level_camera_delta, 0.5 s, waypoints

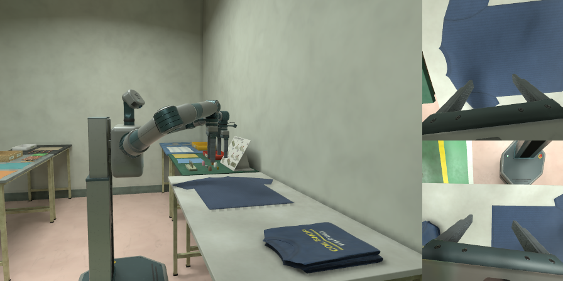R 3 245 1448, 0 100 0, -12 0 99, 115. L 78 298 1895, 0 100 1, 30 0 -95, 114. Base. Camera 520, 0 11 99, 100 -1 0

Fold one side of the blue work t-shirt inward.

R504538503499544500481 L400525503500484501480
